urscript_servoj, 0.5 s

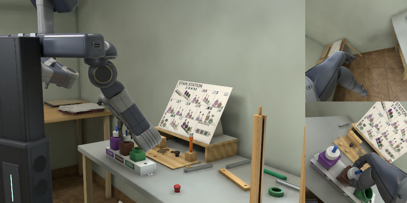R joints 50 33 -97 120 -2 -101 69, 401 -118 127, 0 0 -100, 95 -30 0, 36, tips 15 19 125, 24 71 126, 6 71 125, -10 43 56, -22 42 51. L joints 3 80 61 78 -37 -102 -63, 543 458 328, 0 0 -100, -100 0 0, 96, tips 15 12 123, 21 -106 124, 4 -106 125, -13 -107 122, -28 -104 102. Torso joints 641. Base. Camera -936 -930 564, 88 44 -17, 45 -89 0
servoj([0.8671, 0.5688, -1.6905, 2.0937, -0.0392, -1.7653, 1.2125]) # right
rq_move(158) # right
set_thumb([0.015, 0.019, 0.125]) # right
set_index([0.024, 0.071, 0.126]) # right
set_middle([0.006, 0.071, 0.125]) # right
set_ring([-0.010, 0.043, 0.056]) # right
set_little([-0.022, 0.042, 0.051]) # right
servoj([0.0555, 1.4036, 1.0644, 1.3620, -0.6410, -1.7759, -1.0949]) # left
rq_move(0) # left
set_thumb([0.015, 0.012, 0.123]) # left
set_index([0.021, -0.106, 0.124]) # left
set_middle([0.004, -0.106, 0.125]) # left
set_ring([-0.013, -0.107, 0.122]) # left
set_little([-0.028, -0.104, 0.102]) # left
set_torso([0.641])
set_base([0.000, 0.000, 0.0000])

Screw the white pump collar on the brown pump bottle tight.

servoj([1.1672, 0.9297, -1.8415, 2.1092, 0.5816, -1.1253, 0.5274]) # right
rq_move(123) # right
set_thumb([0.015, 0.014, 0.125]) # right
set_index([0.024, 0.079, 0.126]) # right
set_middle([0.006, 0.079, 0.125]) # right
set_ring([-0.010, 0.041, 0.062]) # right
set_little([-0.022, 0.040, 0.056]) # right
servoj([0.0566, 1.4036, 1.0648, 1.3596, -0.6408, -1.7747, -1.0944]) # left
set_base([0.000, 0.000, 0.0001])
